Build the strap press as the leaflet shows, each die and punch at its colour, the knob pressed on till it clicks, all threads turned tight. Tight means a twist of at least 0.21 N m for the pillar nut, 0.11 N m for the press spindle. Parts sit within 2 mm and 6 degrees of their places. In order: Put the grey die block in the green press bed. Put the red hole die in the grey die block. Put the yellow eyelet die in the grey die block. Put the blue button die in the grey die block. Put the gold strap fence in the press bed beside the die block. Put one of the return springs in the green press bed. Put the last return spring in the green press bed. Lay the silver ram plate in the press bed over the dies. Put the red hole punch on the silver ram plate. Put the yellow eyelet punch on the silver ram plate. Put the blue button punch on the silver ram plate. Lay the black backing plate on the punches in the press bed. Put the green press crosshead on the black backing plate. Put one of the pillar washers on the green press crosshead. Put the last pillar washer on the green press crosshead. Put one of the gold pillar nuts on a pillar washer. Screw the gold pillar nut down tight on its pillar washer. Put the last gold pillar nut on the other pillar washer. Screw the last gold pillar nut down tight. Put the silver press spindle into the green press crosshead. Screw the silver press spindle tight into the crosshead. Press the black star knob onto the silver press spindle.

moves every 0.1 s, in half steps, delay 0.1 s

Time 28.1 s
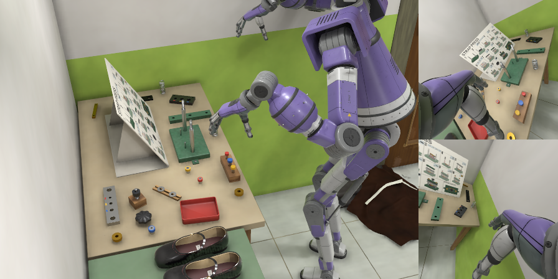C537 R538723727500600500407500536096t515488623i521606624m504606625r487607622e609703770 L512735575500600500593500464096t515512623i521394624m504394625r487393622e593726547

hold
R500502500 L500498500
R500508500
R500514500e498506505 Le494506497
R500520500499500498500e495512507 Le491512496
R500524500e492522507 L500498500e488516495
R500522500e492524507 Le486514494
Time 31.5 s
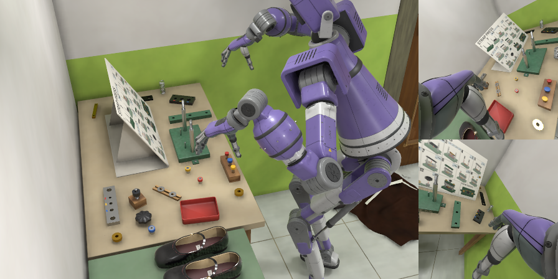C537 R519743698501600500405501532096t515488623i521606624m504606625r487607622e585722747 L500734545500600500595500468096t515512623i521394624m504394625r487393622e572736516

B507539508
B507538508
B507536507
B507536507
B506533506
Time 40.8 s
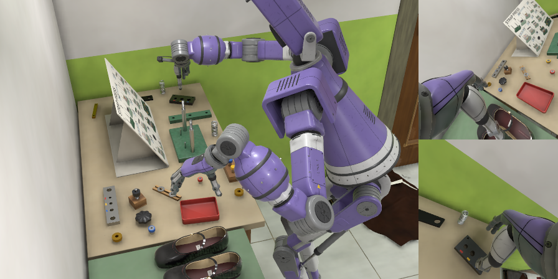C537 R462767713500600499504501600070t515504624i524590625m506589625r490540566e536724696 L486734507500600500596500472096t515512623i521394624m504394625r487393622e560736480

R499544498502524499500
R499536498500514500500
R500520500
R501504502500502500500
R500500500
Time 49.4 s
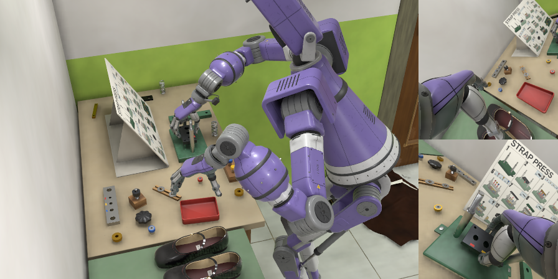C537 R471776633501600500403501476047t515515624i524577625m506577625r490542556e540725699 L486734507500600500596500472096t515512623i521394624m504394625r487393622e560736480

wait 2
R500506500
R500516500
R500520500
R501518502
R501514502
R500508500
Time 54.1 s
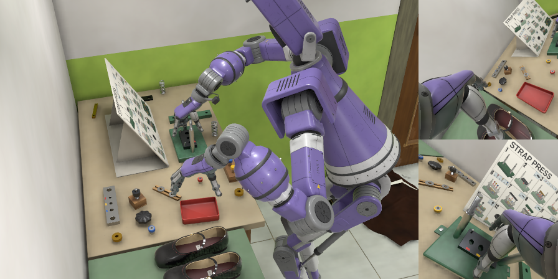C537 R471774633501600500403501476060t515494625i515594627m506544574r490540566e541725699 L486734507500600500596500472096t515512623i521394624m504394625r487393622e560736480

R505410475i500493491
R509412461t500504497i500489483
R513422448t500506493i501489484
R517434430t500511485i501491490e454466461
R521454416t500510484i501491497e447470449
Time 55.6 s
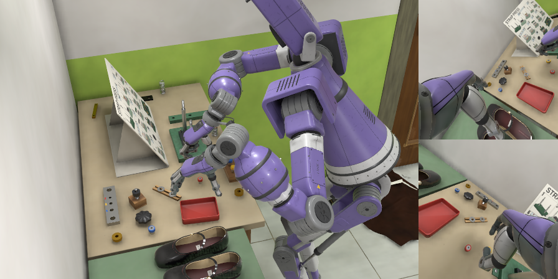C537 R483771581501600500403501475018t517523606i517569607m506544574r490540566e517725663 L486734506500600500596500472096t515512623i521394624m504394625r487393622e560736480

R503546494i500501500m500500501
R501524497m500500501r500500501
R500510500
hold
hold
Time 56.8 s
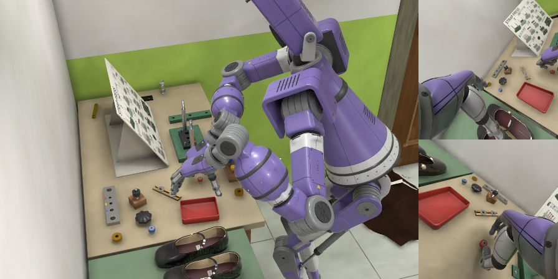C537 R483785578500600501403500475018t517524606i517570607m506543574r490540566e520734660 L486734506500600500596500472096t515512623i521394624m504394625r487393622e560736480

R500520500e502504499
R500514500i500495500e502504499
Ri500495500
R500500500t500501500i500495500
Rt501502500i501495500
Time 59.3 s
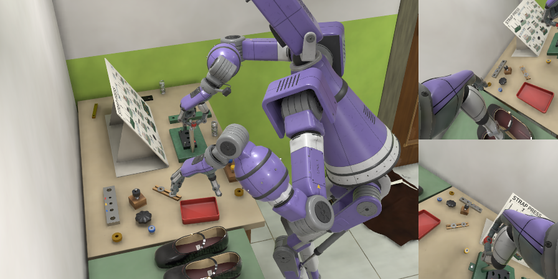C537 R479738600499600500401499486005t518532607i518560608m506544563r490542556e519708678 L486734506500600500596500472096t515512623i521394624m504394625r487393622e560736480

R480504597500514500500
R481544587501514502500e544524560
R485574569501512502500e543534550
R489596551500508500500e540546535
R492606536500506500500e535552522
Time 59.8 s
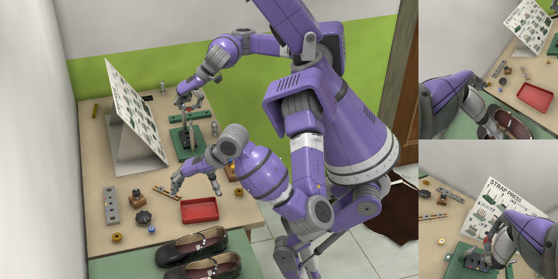C537 R474747622498600500400498498005t518532607i518560608m506545562r489543556e530715692 L486734507500600500596500472096t515512623i521394624m504394625r487393622e560736480

R494612523e530556513
R497608515501502502500e525552505
R499588507
R499564503
R500542500
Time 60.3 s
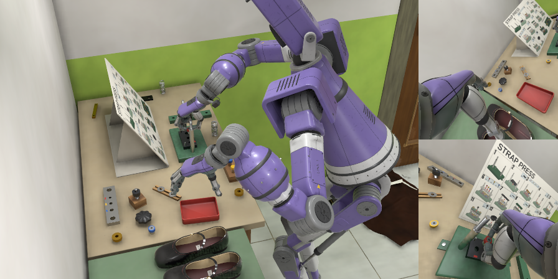C537 R473771627498600500400498500005t518532607i518560608m506545562r489543556e535726694 L486734507500600500596500472096t515512623i521394624m504394625r487393622e560736480

R500526500
R500512500
hold
hold
hold
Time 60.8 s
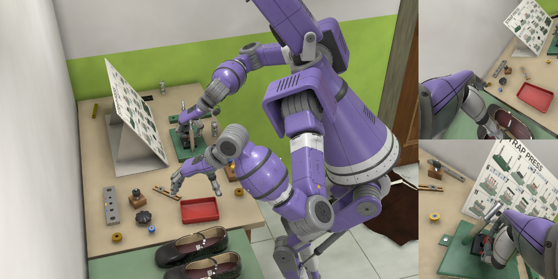C537 R473778627498600500400498500005t518532607i518560608m506545562r489543556e537729693 L486734507500600500596500472096t515512623i521394624m504394625r487393622e560736480

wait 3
R502506499
R502510499499500498500
R502510499
R500508500
R500510500
R500510500
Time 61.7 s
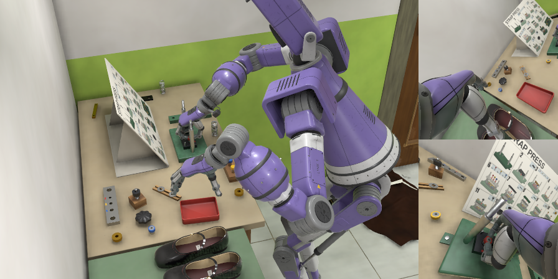C537 R474780627499600500400499501005t518532607i518560608m506545562r489543556e537730693 L486734507500600500596500472096t515512623i521394624m504394625r487393622e560736480

hold
R500502500
hold
hold
hold
R500504500
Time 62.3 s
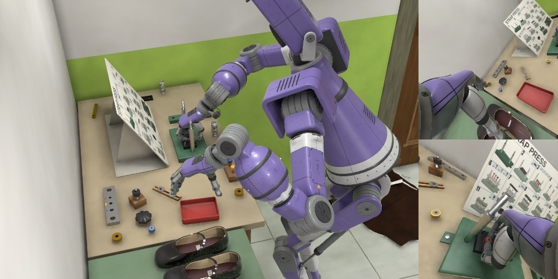C537 R474781627499600500400499500005t518532607i518560608m506545562r489543556e537731693 L486734507500600500596500472096t515512623i521394624m504394625r487393622e560736480

R500508500
R500508500
R500508500
hold
hold
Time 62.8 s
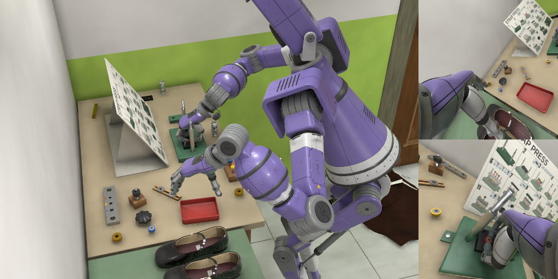C537 R474783627498600500400498500005t518532607i518560608m506545562r489543556e538732692 L486734507500600500596500472096t515512623i521394624m504394625r487393622e560736480

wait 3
Rt500503499i501495498
Rt500499500i500499500
Ri500501500
Rt500498500i500502500
Rt500498500i500503500
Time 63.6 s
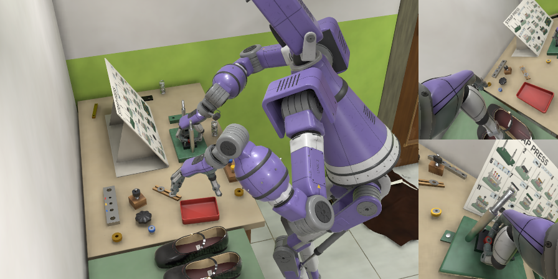C537 R474783627499600500400499500007t518531607i518561608m506545562r489543556e538732693 L486734507500600500596500472096t515512623i521394624m504394625r487393622e560736480

Rt500497500i500503500
Rt499492501i498509500m500499504r500499504
Rt499491501i498510500m500499506r500499505
Ri498509499r501499505
Rt500495499i500503499m500500506r501499505
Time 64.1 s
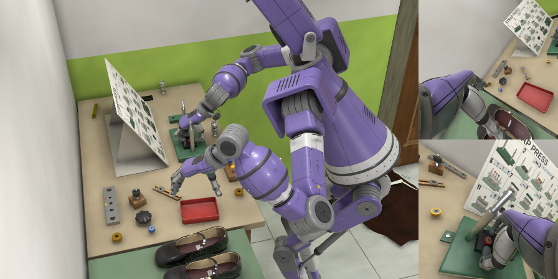C537 R474783627499600500400499500021t517522607i517571608m506544567r489542561e538732693 L486734506500600500596500472096t515512623i521394624m504394625r487393622e560736480

Rt500501499i500498500m500499507r501498505
Rt500503499i500497500m500499505
R500482500t500507499i501494499m500499500r500500499
R500448500t500509498i501493497m500500497r500500497e488470507
R498416496t501508498m500500497e480454506
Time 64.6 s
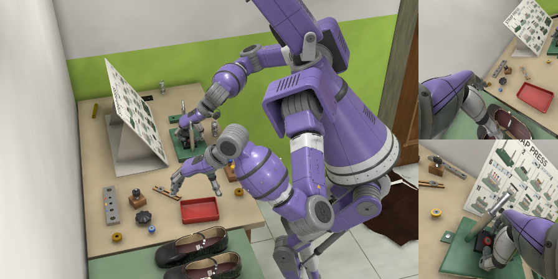C537 R474778627499600500400499501013t517527605i518566606m506543572r490541563e537729693 L486734507500600500596500472096t515512623i521394624m504394625r487393622e560736480

R500400491500498500500i501496499m500500497r500500497e476450502
R499390482500496500500i500499500e473448496
R499392478499494498500t500497501i500503501m500500501r500500501e470450487
R497396465501492497500t499492502i499507502m500500504r500500504e463448477
R497412447501488497500t499491502i499507502m500500505r500500505e458452464
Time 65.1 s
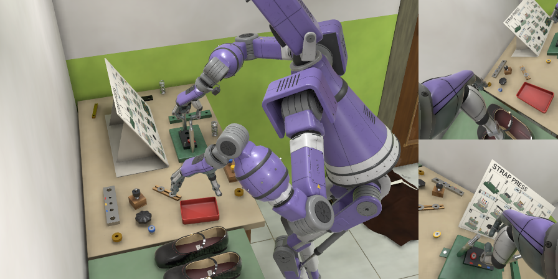C537 R473753623499600499400499497009t518530605i518565605m506543570r490540562e531718693 L486734507500600500596500472096t515512623i521394624m504394625r487393622e560736480

R495440432500484500500e458464457
R495480423500482500500
R497528422499482498500
R495562428500484500500
R496588443500488500500
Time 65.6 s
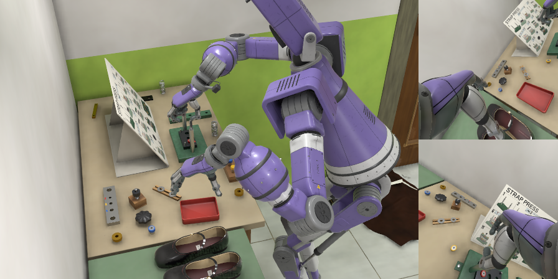C537 R472749603500600500402500482019t517523606i517570607m506543574r490540566e520715679 L486734506500600500596500472096t515512623i521394624m504394625r487393622e560736480

R499602455500490500500
R500602470500492500500e507550480
R500596484e512544489
R500580491498498501500e512538493
R501554497
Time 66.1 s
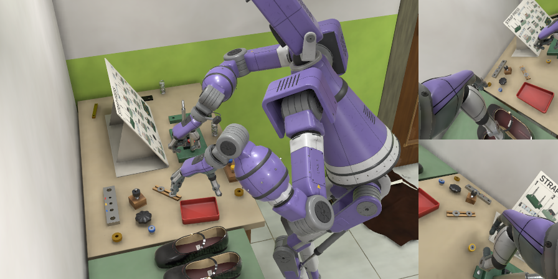C537 R472774595500600500403500476019t517523606i517570607m506543574r490540566e521727673 L486734507500600500596500472096t515512623i521394624m504394625r487393622e560736480

R500528500
R500512500
hold
hold
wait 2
R502522492
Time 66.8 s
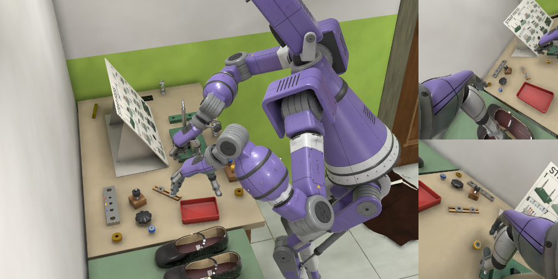C537 R472778595500600500403500476019t517523606i517570607m506543574r490540566e522729673 L486734507500600500596500472096t515512623i521394624m504394625r487393622e560736480

R504542486
R503544489
R502534495t500503500i500498500
R501526497t500505500i500496500
R502522499i500496500
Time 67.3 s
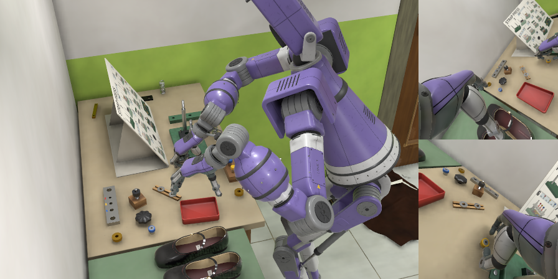C537 R472787593500600500403500476018t517524606i517570607m506543574r490540566e524735670 L486734507500600500596500472096t515512623i521394624m504394625r487393622e560736480

R500512500i500496501
Rt501502500i501496501
R500500500i501495500
Rt501502500i501495500
Rt500503500i500495500
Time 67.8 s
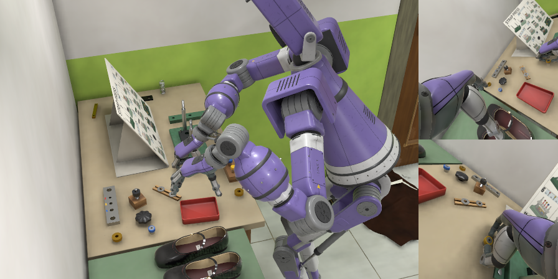C537 R472789593500600500403500476010t518528606i518564608m506543574r490540566e524736670 L486734507500600500596500472096t515512623i521394624m504394625r487393622e560736480

Rt500504500i500495500
Rt500500499i500498499
R500502500t500503498i501496497m500500498r500500498
Rt500506496i501493495m500500497r500500497
Rt500507497m500500497
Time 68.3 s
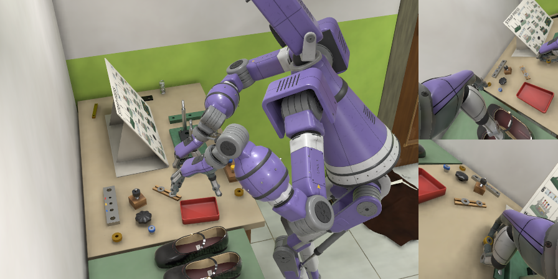C537 R472789593500600500403500476006t518531606i518561608m506543572r490540564e524736670 L486734507500600500596500472096t515512623i521394624m504394625r487393622e560736480

R500498500t501507497i502491496m500500497r500500497
R500486500m500500497r500500497
R498468501m500500497e491478505
R499438503m500500497r500500497e484464509
R499414507e484456513
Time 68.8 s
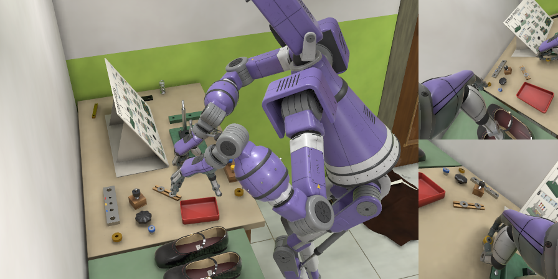C537 R472782593500600500403500476006t518531606i519561608m507543568r490540560e523732671 L486734507500600500596500472096t515512623i521394624m504394625r487393622e560736480

R499398514t500506497m500500497r500501497e484448517
R499394523e487444523
R499398537e495442532
R499400548m500501498r499501499e503444539
R498414564
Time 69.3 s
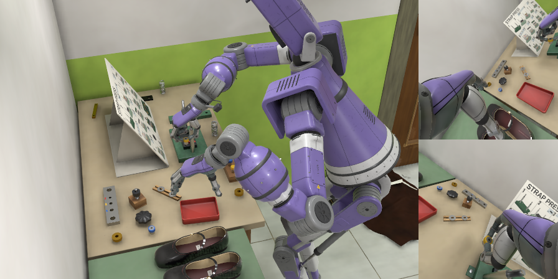C537 R472755601500600500403500476006t518531606i519561608m507543565r490542557e521717678 L486734506500600500596500472096t515512623i521394624m504394625r487393622e560736480

R498428581500500500500
R497462595m500501499r500501499
R497498599501500502500
R496540590
R498570576e557528551
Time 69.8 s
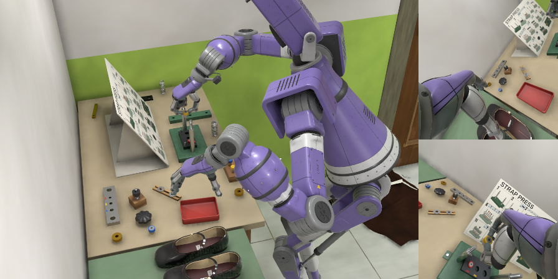C537 R472749624498600500403498476007t518531607i519561608m507545563r490543556e533715696 L486734507500600500596500472096t515512623i521394624m504394625r487393622e560736480

R499592553500500500500e548536533
R500604538e540544519
R500596521e529544507
R501584511e521538500
R500560504
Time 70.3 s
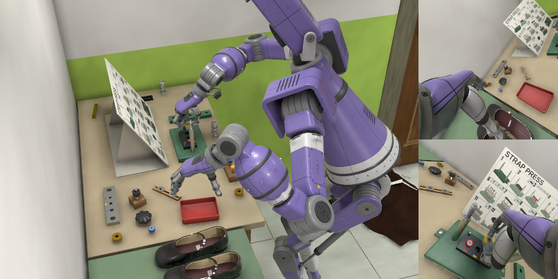C537 R472774634499600500403499475007t518531607i519561608m507545563r490543556e542725700 L486734507500600500596500472096t515512623i521394624m504394625r487393622e560736480

R501534502
R500514500
hold
hold
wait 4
R500502500498500501500
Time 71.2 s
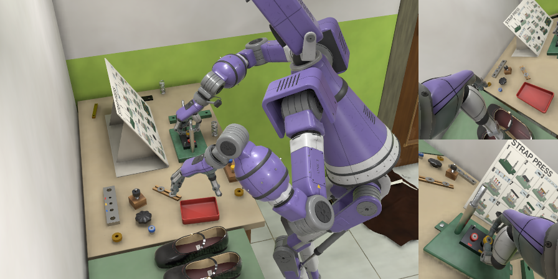C537 R472778634499600500403498476007t518531607i519561608m507545563r490543556e543728700 L486734507500600500596500472096t515512623i521394624m504394625r487393622e560736480

R500506500
R498508501
R500510500
R500510500
R500510500
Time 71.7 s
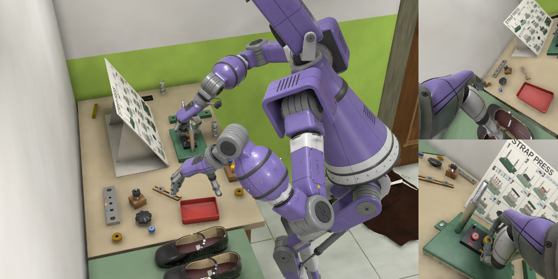C537 R472780634498600499403498476007t518531607i519561608m507545563r490543556e543728700 L486734507500600500596500472096t515512623i521394624m504394625r487393622e560736480

hold
hold
R500500500
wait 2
R500504500
R500508500
R500510500
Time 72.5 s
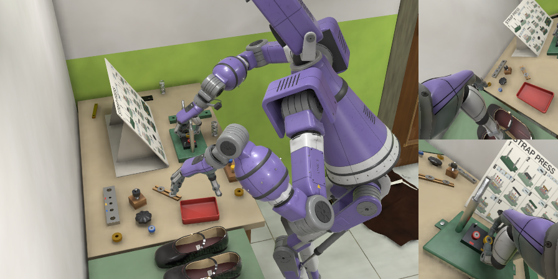C537 R471782634498600499403498476007t518531607i519561608m507545563r490543556e544729699 L486734507500600500596500472096t515512623i521394624m504394625r487393622e560736480

R500510500
hold
hold
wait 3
L498500501
L493502504502498499500
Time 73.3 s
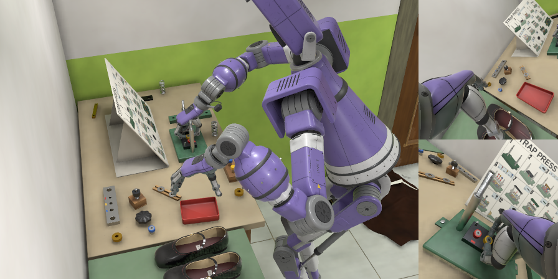C537 R471783634498600499403498476007t518531607i519561608m507545563r490543556e544730699 L486734507500600500596500472096t515512623i521394624m504394625r487393622e560736480

L485504510e486500499
L475506516504496498500e475500500
L462508523507492496500e466498500
L454510529507490496500e460494501
L448512535507488496500e455492501
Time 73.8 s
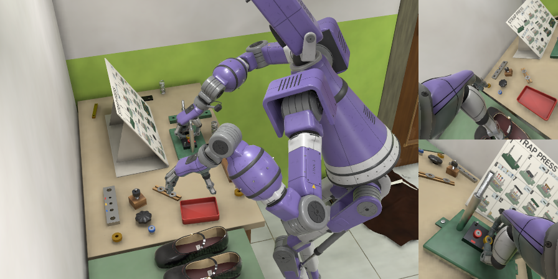C537 R472783634498600499403498476007t518531607i519561608m507545563r490543556e544730699 L480736511503600504597498477096t515512623i521394624m504394625r487393622e552735480

L445512537505486497500e453488501
L442514536504484498500e451484501
L441516534504482498500e451478501
L443516529501478497500e454474502
L446516522497478499500e456472503
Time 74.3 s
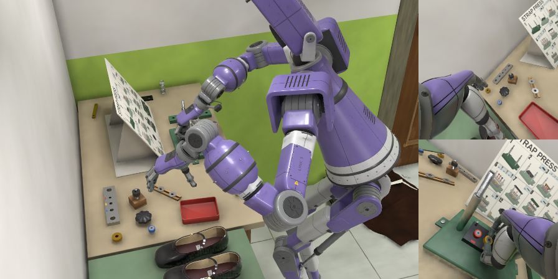C537 R471783634498600499403498476007t518531607i519561608m507545563r490543556e544730699 L465740520506600508599495491096t515512623i521394624m504394625r487393622e539729480

L447516515495476503500e463468499
L454516507495476503500e469472501
L459514499495478503500e475474500
L464512492494478506500e481474499
L472512490494480506500e487476498
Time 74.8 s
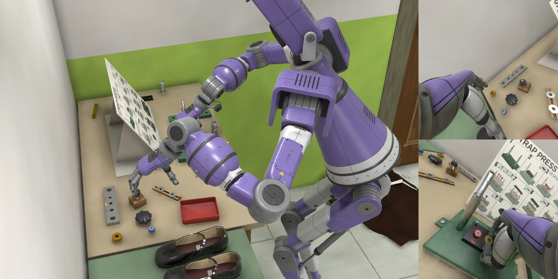C537 R471783634498600499403498476007t518531607i519561608m507545563r490543556e544730699 L453744523504600504599495511096t515512623i521394624m504394625r487393622e532722481

L478508489496484505500e490480499
L484506488496490505500e495484498
L491504491496492502500e496492500
L495502496498496501500e499492498
Le500498500
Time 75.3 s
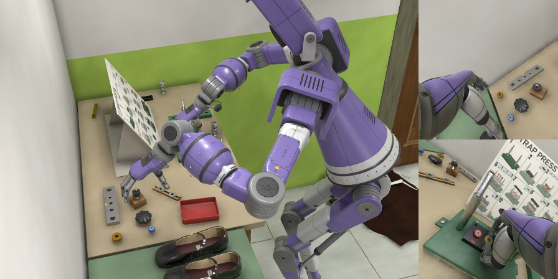C537 R472783634498600499403498476007t518531607i519561608m507545563r490543556e544730699 L448746520500600500597500524096t515512623i521394624m504394625r487393622e529717480

hold
hold
hold
Lm500501500
Li498500500m500515500r500508501
L499500498i496500500m500547485r500538496
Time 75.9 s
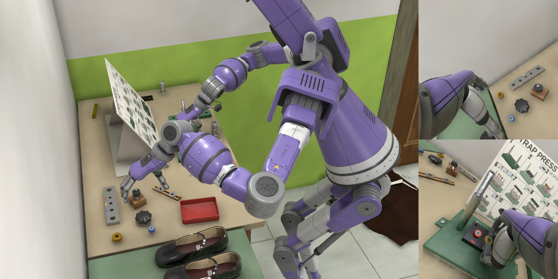C537 R471783634498600499403498476007t518531607i519561608m507545563r490543556e544730699 L447746519500600500597500525096t515512623i521394624m504397625r487395622e529717480

Li495500500m501555465r502563471
Lm502543453r502554450
Li498500500m502518464r503528453
Lr501505472
Lm501501494
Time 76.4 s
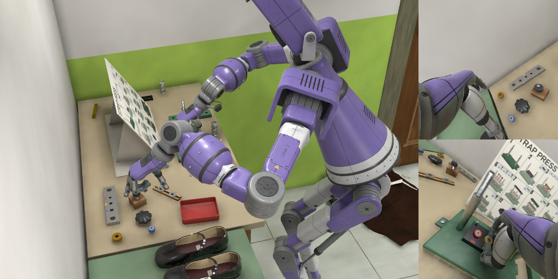C537 R471783634498600499403498476007t518531607i519561608m507545563r490543556e544730699 L447746519500600500597500525072t515512623i516395624m506456576r490460570e529717480

Lr500500496
Rt499503499i500495498 L500504500t500495501i500505501r500500498
Rt500501500i500499500 L502514499t500489501i500511501
Rt500499500i500501500 L501524497t500488501i500511501
Rt500498500i500502500 L501530497t500489500i499512496
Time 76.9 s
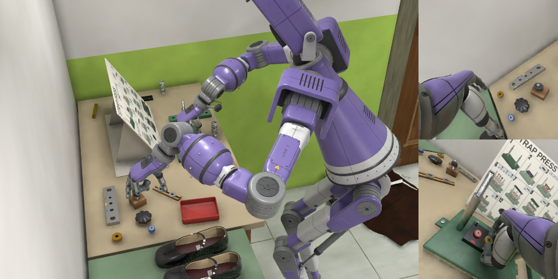C537 R472783634498600499403498476007t518531607i518562609m507545563r490543556e544730699 L448749519500600500597500525057t515502624i516405625m507456574r490460566e530718480

R498484501t500497500i500502500 L501536497t500490494i500513487
R499450503t500497500i500503500 L500542496t500488487i501514483
R499418510t499493500i499508499m500499504r500498504e492458515 L502544495t500488484i501511487
R500404516t499495500i499507499m500499506r500499505e494446519 L503544496t501491487i501509494
R497398524m500500506r500499505e497442520 L501544497i500503498
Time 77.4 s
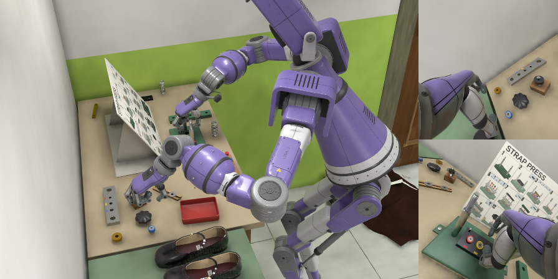C537 R471768636498600499403498476018t517524607i518569608m507544566r490542559e543723702 L448759518500600500597500524029t516485609i516425608m507456574r490460566e533721480

R497394536m500500506r500499506 L501544497t500495498i500503500
R497400545t500501499m500500505 L501546497t500496499i500501500
R494406553m500499504r500499504 L501544497t500492498i501506498m500500498r500500498
R492410561501500497500 L499542498t500498500i500501500m499500500r500499500
R493414567m500500501 L500538500t501497499i501505499m500500499r500500499
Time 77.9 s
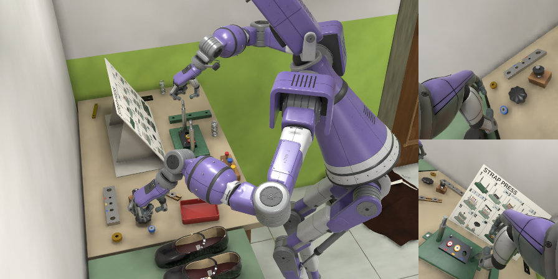C537 R470742648498600499403498476018t517524606i517571608m507543573r490540566e546709708 L448771517500600500597500524019t516477606i517430606m506456573r490460565e535727481

R494418574 L500530500t500503501i499498501m500500501r500500501
R494424581 L502526499t500501501
R493432583e527466517 L500520500t500501501
R492438586502500499500 L500514500i500499500
R492446591 L500508500
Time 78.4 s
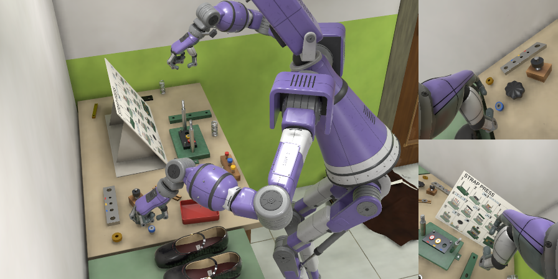C537 R469724667499600499403499475018t517524606i517571608m507544574r490540566e552702712 L448777517500600500597500524021t516478607i517428607m506456574r490460566e536730482

R491454593
R494468585
R496488564501500497500
R496502539
R498502517
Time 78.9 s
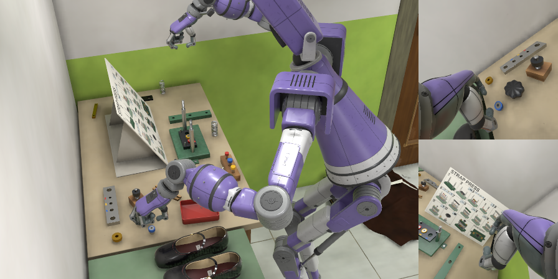C537 R467716689500600499403500475018t517524606i517571608m507544574r490540566e556698713 L448778517500600500597500525021t517478607i517428607m506456574r490460566e536730482

hold
R500500500
hold
hold
L497522506
L496544514
